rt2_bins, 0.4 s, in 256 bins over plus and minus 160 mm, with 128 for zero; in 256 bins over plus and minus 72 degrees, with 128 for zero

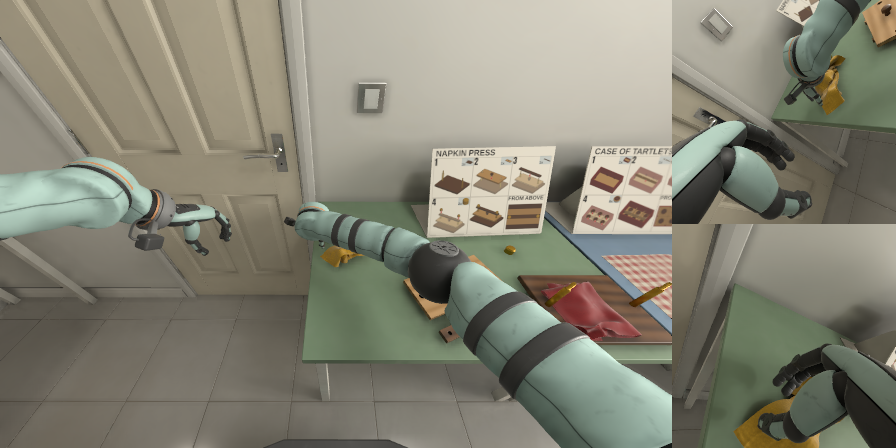R 642 30 56, 8 11 -99, 82 -57 0, 30, tips 13 18 104, 20 61 106, 5 61 105. L 469 254 232, 0 0 -100, -87 50 0, 34, tips 13 -16 105, 20 -63 105, 6 -63 106. Base. Head 0 34. Camera 151 2 571, 74 0 -67, 0 -100 0

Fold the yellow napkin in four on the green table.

0 125 126 106 131 126 110 160 128 128 128 128 128 128 128 128 128 128 128 128 128 128 128 146 128 128 128 128 128 128 128 128 128 128 128 128 128 128
